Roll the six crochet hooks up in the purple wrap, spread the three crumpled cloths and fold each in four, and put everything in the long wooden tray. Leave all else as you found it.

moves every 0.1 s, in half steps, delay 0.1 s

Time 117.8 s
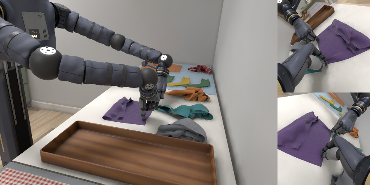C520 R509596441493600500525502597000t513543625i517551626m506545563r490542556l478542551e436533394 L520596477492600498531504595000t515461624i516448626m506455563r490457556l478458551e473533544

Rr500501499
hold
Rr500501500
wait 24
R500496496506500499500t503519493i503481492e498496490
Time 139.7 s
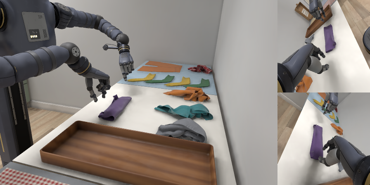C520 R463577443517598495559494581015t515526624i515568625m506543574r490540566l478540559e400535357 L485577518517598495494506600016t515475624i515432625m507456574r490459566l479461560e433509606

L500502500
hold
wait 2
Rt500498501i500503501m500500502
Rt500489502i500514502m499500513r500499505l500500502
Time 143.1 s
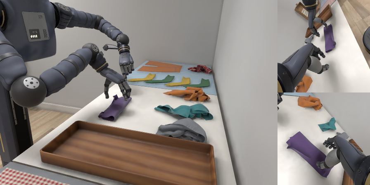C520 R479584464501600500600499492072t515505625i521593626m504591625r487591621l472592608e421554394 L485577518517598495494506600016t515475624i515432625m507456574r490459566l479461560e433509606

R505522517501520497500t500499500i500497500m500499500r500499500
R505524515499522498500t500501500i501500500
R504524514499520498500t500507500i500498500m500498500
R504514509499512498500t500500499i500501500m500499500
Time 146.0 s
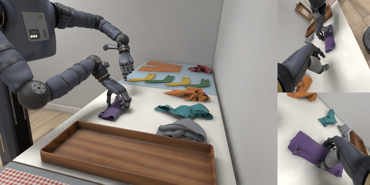C520 R479596468502600499597497474066t515506624i521588626m504587625r487587621l473585610e418561402 L485577518517598495494506600016t515475624i515432625m507456574r490459566l479461560e433509606

R497502499t501502500i499500500m500499500r500495500l499499499
R498502501t501508500i500497500m500498500r500495500l499499499
R496502502t501513500i500494500m500496500l499500498
Rt501515499i500492499m500495499l499501498
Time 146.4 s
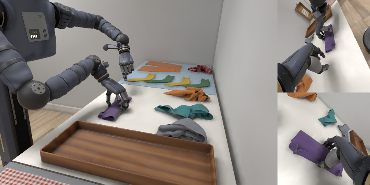C520 R478596468502600499597497474057t515512624i521584626m504584626r487582622l473581611e418561402 L485577518517598495494506600016t515475624i515432625m507456574r490459566l479461560e433509606

Rt501514498i500492499m500494499r500496500l499499498
Rt500509499i500493500m500494500r500493500l500495499
Rt500505500i500495500m500495500
Rt500503500i500496500r500499500l500496500
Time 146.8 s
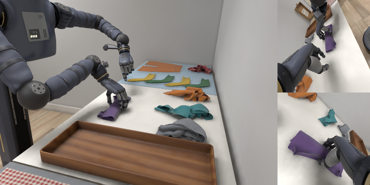C520 R478596468503600499597497474048t515517624i521580626m504579625r487578622l473577609e418561402 L485577518517598495494506600016t515475624i515432625m507456574r490459566l479461560e433509606

Rt500503500r500499500l500497500
Rt500502500
Rt500501500i500498500
hold
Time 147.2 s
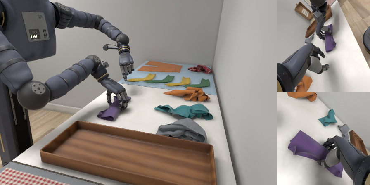C520 R478596468503600499597497474048t515516624i521579625m504579625r487577622l473574609e418561402 L485577518517598495494506600016t515475624i515432625m507456574r490459566l479461560e433509606

Rt500501500
Ri500499500
R497502499t500499500m500499500r500501500l500502500
R494502501499500498500t500498500i500501500m500501500r500502500l500505500
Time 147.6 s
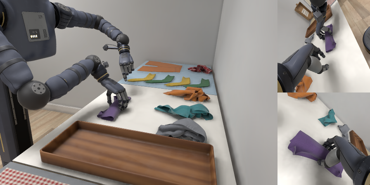C520 R478596468503600499597497474049t515516624i521579626m504579625r487577622l473575609e418561402 L485577518517598495494506600016t515475624i515432625m507456574r490459566l479461560e433509606

Rt500494500i500504500m500505500r500507500l500508500e500498496
R495502502499500498500t500497500i500502500m500502500r500504500
R495502502t500491500i500506500m500507500r500507500l500509500
R494502501t500495500i500501500m500501500r500502500l500504500
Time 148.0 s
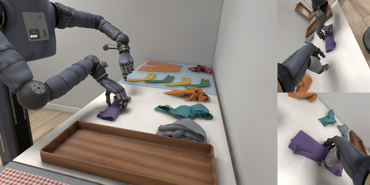C520 R477596468504600499597496474058t515511624i521584626m504584625r487584622l472586609e418561402 L485577518517598495494506600016t515475624i515432625m507456574r490459566l479461560e433509606

R494502501t500489500i500506500m500506500r500506500l500507499
R494502501t500493500i500501500m500501500r500502500l500502500
R495502502t500489500i500506500m500506500r500506500l501504499
R495502502t500493500i500503500m500503500r500503500l501501500
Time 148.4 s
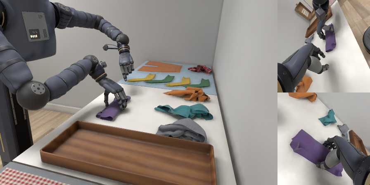C520 R476596469504600499597496474072t515501624i521588626m504588625r487589622l473590609e418561402 L485577518517598495494506600016t515475624i515432625m507456574r490459566l479461560e433509606

R495502502t500491499i500506500m500506500r500506500l500505498
R496502500t501493499i500505500m500505500r500505500l499505498
R494502501t501493499i500505500m500505500r500505500l499505498
Rt501494500i500504500m500504500r500504500l499505498
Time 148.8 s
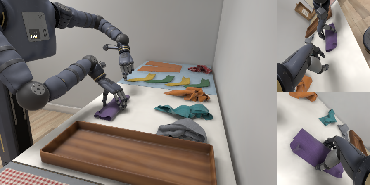C520 R475596469504600499597496474084t515494624i521594626m504594626r487594622l473593608e417561402 L485577518517598495494506600016t515475624i515432625m507456574r490459566l479461560e433509606

R496500502t500496500i500503500m500503500r500503500l500505498
R495500502t500496500i500504500m500504500r500504500l500505498
R495502502
R495500502t500499500
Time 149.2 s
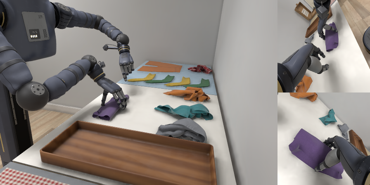C520 R474596469504600499597496474094t515490624i521599626m504598626r487599622l472598606e417562402 L485577518517598495494506600016t515475624i515432625m507456574r490459566l479461560e433509606

R496500500501500502500m500501500
Rt500502500
Rt500503500
R500500500t500503501
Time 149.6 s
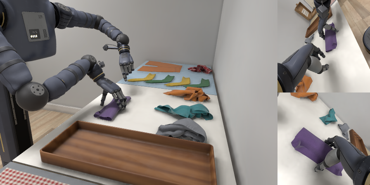C520 R474596469503600499597497474092t515492624i521599626m504599626r487599622l472598605e417562402 L485577518517598495494506600016t515475624i515432625m507456574r490459566l479461560e433509606

Rt500502501
hold
Rt500502500
Ri500501500r500499499l500501500
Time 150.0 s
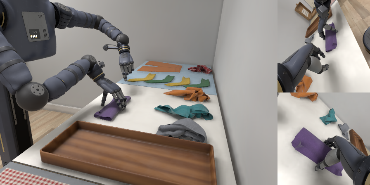C520 R474596469503600499597497474090t515494625i521599626m504599626r487599622l472599605e417562402 L485577518517598495494506600016t515475624i515432625m507456574r490459566l479461560e433509606

R502496499503500507500t500503501i500498500m500499500l500499500
R506492499505502517500t500508502i499495501m500497500l500501500
R506492499504502520500t500513502i499492501m500495500
R506494499505500517500t500507501i500496501m500497500r500495500l500497502
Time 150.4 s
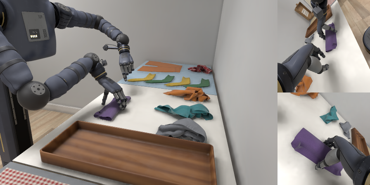C520 R474595469493600502596507473080t515501626i521596626m504596626r487598621l472599605e418561403 L485577518517598495494506600016t515475624i515432625m507456574r490459566l479461560e433509606

R505496498503500512500t500496498i500504499m500499500r500498500l500499500
Rt500493498m500498500r500496500l500499501
R505500498t500496498l500499500
R507500497501500502500t500501499m500496500r500496500l500495502
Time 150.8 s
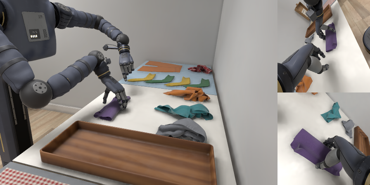C520 R475595469488599503596513474083t515499625i521599625m504594626r487594621l472597606e419560404 L485577518517598495494506600016t515475624i515432625m507456574r490459566l479461560e433509606

R507500497t500503500
R507500497t500504500m500495500r500495500l500495502
R508500499501502502500t500505500
R508500499m500495500r500495500l500495501
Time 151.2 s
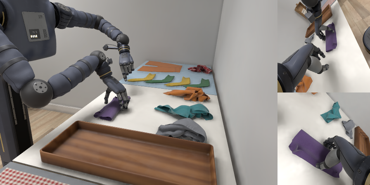C520 R477595468486599504595515473075t515504625i521599625m504588626r487589621l472591608e420560404 L485577518517598495494506600016t515475624i515432625m507456574r490459566l479461560e433509606

R507500497t500504500
R505500498t500504500m500495500r500495500l500495501
R505502498501500502500t500504500
R504502498500500500500t500504500m500497500r500497500e505494498
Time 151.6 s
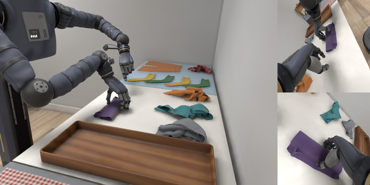C520 R478595468486599504595515473068t515508624i521599625m504583626r487584621l472585609e420560404 L485577518517598495494506600016t515475624i515432625m507456574r490459566l479461560e433509606

R500504500498500490500t500504500m500498500
R498506501495500483500i500497501r500502500l500502500 L500500500
R496506502493500479500t500508500i500494501m500497500r500502500
R496504500494500481500t500513499i500491501m500495499r500501500l500501500
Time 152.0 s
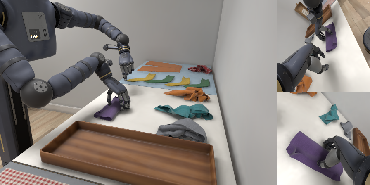C520 R478596468497600501596504473062t515512625i521597626m504582626r487585621l472587609e419560403 L485577518517598495494506600016t515475624i515432625m507456574r490459566l479461560e433509606

R497504499497500488500t500501500i500495499m500500499r500497500l501497500
Ri500493499m500501500
Ri500493499
Rt500501500i500502500
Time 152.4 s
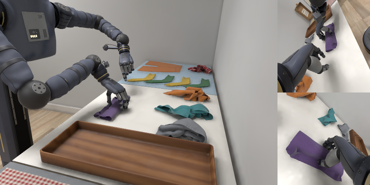C520 R478596468502600500596498473054t515514624i521586625m504581625r487582621l473584609e419561402 L485577518517598495494506600016t515475624i515432625m507456574r490459566l479461560e433509606

Rt500507499i500501500m500497499r500499500l500499500
Rt500501500i500496500m500498500r500498500l500498500
Rt500499500i500490500
Rt500504500i500499500m500498500r500498500
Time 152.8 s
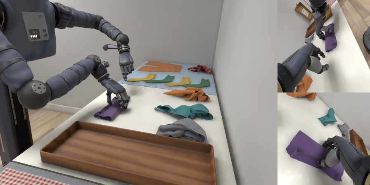C520 R478596468502600500596498473050t515516624i521582626m504580625r487580621l473582610e419561403 L485577518517598495494506600016t515475624i515432625m507456574r490459566l479461560e433509606

Rt501511499i500499500m500496500r500498500l500498500
Rt501515498i500499500m500494499r500498500
R500502500t501515498i500496500
Rt500514498i500496500m500492499l500498500
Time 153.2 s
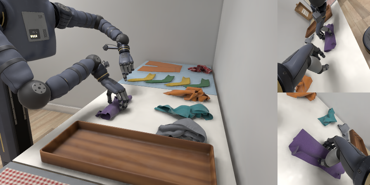C520 R478596468502600500596498473046t516521624i521583626m504581626r487578621l473580609e419561403 L484577518517598495494506600016t515475624i515432625m507456574r490459566l479461560e433509606

Rr500499500
R497506499
Rt501512498i500495500r500499500
hold
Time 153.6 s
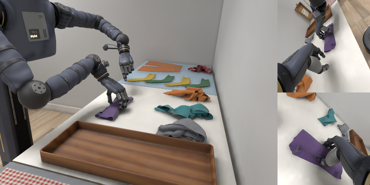C520 R478596468502600500596498473045t516522624i521584626m504581626r487578621l473579609e419561402 L485577518517598495494506600016t515475624i515432625m507456574r490459566l479461560e433509606

Rr500499500
Rt500512498
hold
hold
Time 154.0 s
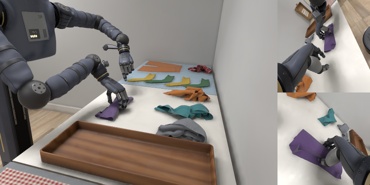C520 R478596468502600500596498473045t515522624i521584626m504581626r487578621l473579609e419561402 L485577518517598495494506600016t515475624i515432625m507456574r490459566l479461560e433509606

R500508500r500499500
hold
hold
Rr500498500
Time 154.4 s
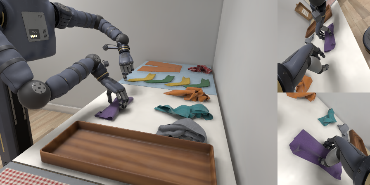C520 R478595468502600500596498473044t515523624i521583626m504581626r487578621l473579609e419561403 L484577518517598495494506600016t515475624i515432625m507456574r490459566l479461560e433509606

hold
hold
hold
Rl500499500
hold
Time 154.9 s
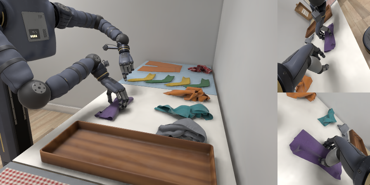C520 R478595468502600500596498473044t515523624i521583626m504581626r487577621l473578609e419561403 L484577518517598495494506600016t515475624i515432625m507456574r490459566l479461560e433509606

hold
R499508498
R499506498
R500502500
R498502501t501507499i500497500
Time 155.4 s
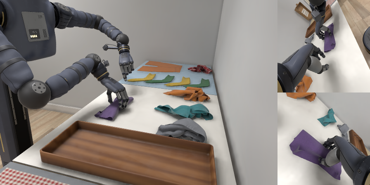C520 R478594468502600500596498473040t515526623i521582626m504579626r487576621l473578609e419560403 L484577518517598495494506600016t515475624i515432625m507456574r490459566l479461560e433509606

R498500501t501502500i500499500l500499500
R499498498t501501500i500499499m500493499l500498500
R499494498
R498490501t500502500i500499500m500495499l500498500
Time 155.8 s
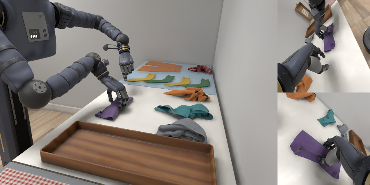C520 R478594468502600500596498473036t516527623i521581625m504575625r487576621l473576609e419560403 L485577518517598495494506600016t515475624i515432625m507456574r490459566l479461560e433509606

R498486501498500496500t500503500i500498500
R498482501499500494500t500503500m500497500l500498500
R500482500499500494500t500504499i500497500m500497500r500499500
R499480498498500495500t500504499i500497500m500497500l500498500
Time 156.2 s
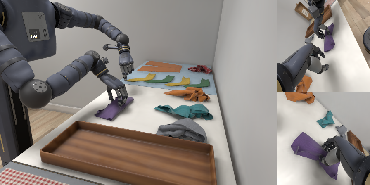C520 R478590468505600499596495473030t516530623i521578625m504570625r487576621l473574609e420560402 L485577518517598495494506600016t515475624i515432625m507456574r490459566l479461560e433509606

R499476498498500495500t499491501i500495500m500503500r500498500l500502500e510490498
R500474500498500495500e512488497
R500474500498500495500
R499472498499500494500
